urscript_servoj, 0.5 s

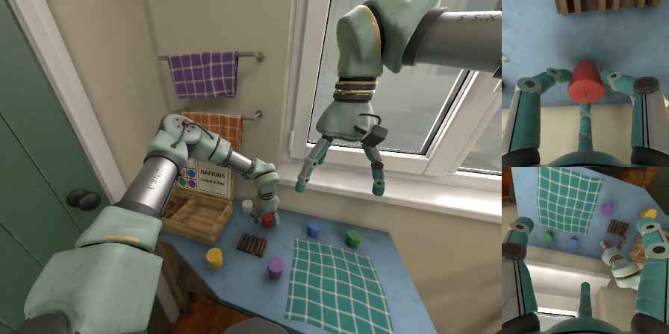R joints 128 -3 -94 64 -97 126 116, 446 81 368, 0 0 -100, 0 100 0, 142, tips 0 -82 147, 71 41 147, -71 41 147. L joints -64 143 40 98 -100 57 170, 563 282 38, 22 3 -98, -63 77 -11, 46, tips 0 32 146, 26 -15 146, -27 -15 146. Torso joints 267. Base. Head 34 28. Camera 102 53 551, 73 49 -47, 56 -83 0
servoj([2.2402, -0.0575, -1.6354, 1.1230, -1.6950, 2.1969, 2.0207]) # right
rq_move(0) # right
set_thumb([0.000, -0.082, 0.147]) # right
set_index([0.071, 0.041, 0.147]) # right
set_middle([-0.071, 0.041, 0.147]) # right
servoj([-1.1256, 2.4973, 0.6969, 1.7103, -1.7522, 0.9935, 2.9589]) # left
rq_move(173) # left
set_thumb([0.000, 0.032, 0.146]) # left
set_index([0.026, -0.015, 0.146]) # left
set_middle([-0.027, -0.015, 0.146]) # left
set_torso([0.267])
set_base([0.000, 0.000, 0.0000])
set_head([0.5930, 0.4855])

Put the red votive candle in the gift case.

servoj([2.2404, -0.0570, -1.6350, 1.1240, -1.6949, 2.1967, 2.0215]) # right
servoj([-1.1068, 2.4956, 0.6971, 1.7164, -1.7418, 1.0063, 2.9477]) # left
rq_move(202) # left
set_thumb([0.000, 0.023, 0.143]) # left
set_index([0.015, -0.009, 0.141]) # left
set_middle([-0.016, -0.009, 0.141]) # left
set_base([0.000, 0.000, 0.0001])
